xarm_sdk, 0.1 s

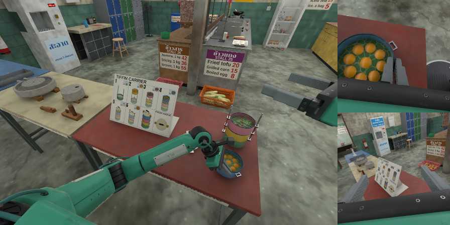R 508 -127 483, 63 78 -7, 78 -63 -2, 110. L 526 -109 53, -8 -68 -73, -99 11 0, 5. Base. Camera 136 27 644, 73 25 -63, 32 -95 0
right.set_servo_cartesian([508.5, -126.5, 483.5, -167.6, -85.8, 38.7])
right.set_gripper_position(850)
left.set_servo_cartesian([526.1, -109.1, 53.4, -180.0, -43.2, -96.5])
left.set_gripper_position(39)
base.move(0.0, 0.0, 0.0)

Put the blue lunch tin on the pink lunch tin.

right.set_servo_cartesian([508.4, -126.6, 483.5, -168.6, -85.9, 39.7])
left.set_servo_cartesian([525.7, -109.2, 63.9, -179.6, -43.2, -96.7])
left.set_gripper_position(3)
